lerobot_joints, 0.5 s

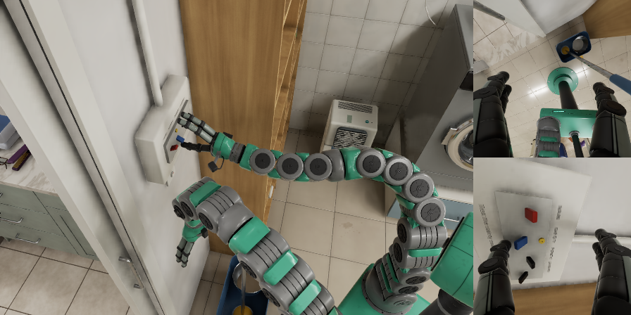R joints -46 1 20 24 16 -10 -68, 727 82 1441, 90 40 17, -22 9 97, 126, tips 0 -75 146, 12 74 147, -12 74 147. L joints -6 6 3 15 -7 34 92, 559 214 1161, 0 0 -100, 0 -100 0, 126, tips 0 75 145, 12 -74 147, -12 -74 147. Camera 99 536 2242, 44 -47 -77, -73 -68 0
{"right_j1.pos": -45.6, "right_j2.pos": 1.0, "right_j3.pos": 20.4, "right_j4.pos": 23.6, "right_j5.pos": 16.2, "right_j6.pos": -9.8, "right_j7.pos": -68.0, "right_grip.pos": 100, "right_thumb_x.pos": 0.0, "right_thumb_y.pos": -75.0, "right_thumb_z.pos": 145.5, "right_index_x.pos": 11.5, "right_index_y.pos": 73.7, "right_index_z.pos": 146.7, "right_middle_x.pos": -11.5, "right_middle_y.pos": 73.7, "right_middle_z.pos": 146.7, "left_j1.pos": -5.7, "left_j2.pos": 5.8, "left_j3.pos": 3.4, "left_j4.pos": 15.4, "left_j5.pos": -6.7, "left_j6.pos": 33.6, "left_j7.pos": 92.4, "left_grip.pos": 100, "left_thumb_x.pos": 0.0, "left_thumb_y.pos": 75.2, "left_thumb_z.pos": 145.4, "left_index_x.pos": 11.5, "left_index_y.pos": -74.1, "left_index_z.pos": 146.5, "left_middle_x.pos": -11.5, "left_middle_y.pos": -74.1, "left_middle_z.pos": 146.5}

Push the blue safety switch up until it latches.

{"right_j1.pos": -44.5, "right_j2.pos": 1.3, "right_j3.pos": 17.3, "right_j4.pos": 22.6, "right_j5.pos": 21.6, "right_j6.pos": -8.5, "right_j7.pos": -67.5, "right_grip.pos": 100, "right_thumb_x.pos": 0.0, "right_thumb_y.pos": -74.9, "right_thumb_z.pos": 145.6, "right_index_x.pos": 11.5, "right_index_y.pos": 73.6, "right_index_z.pos": 146.8, "right_middle_x.pos": -11.5, "right_middle_y.pos": 73.6, "right_middle_z.pos": 146.8, "left_j1.pos": -5.7, "left_j2.pos": 5.8, "left_j3.pos": 3.4, "left_j4.pos": 15.3, "left_j5.pos": -6.7, "left_j6.pos": 33.6, "left_j7.pos": 92.4, "left_grip.pos": 100, "left_thumb_x.pos": 0.0, "left_thumb_y.pos": 75.2, "left_thumb_z.pos": 145.4, "left_index_x.pos": 11.5, "left_index_y.pos": -74.1, "left_index_z.pos": 146.5, "left_middle_x.pos": -11.5, "left_middle_y.pos": -74.1, "left_middle_z.pos": 146.5}
